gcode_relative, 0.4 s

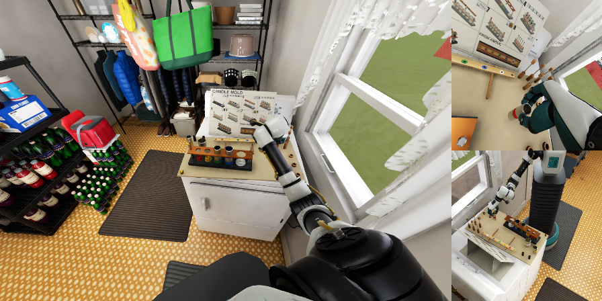R 488 -503 1038, 1 0 -100, 56 -83 0, 18, tips 15 31 124, 23 64 125, 6 64 125, -10 40 61, -21 39 55. Base. Head -26 43. Camera 68 -42 1558, 66 -32 -69, -44 -90 0

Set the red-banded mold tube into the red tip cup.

G91 G1 X-35.3 Y73.2 Z31.5 A0.0 B0.0 C15.1 S4.0
M100 (ring) 0.2 1.0 -2.2
M100 (little) -0.7 0.1 -2.3
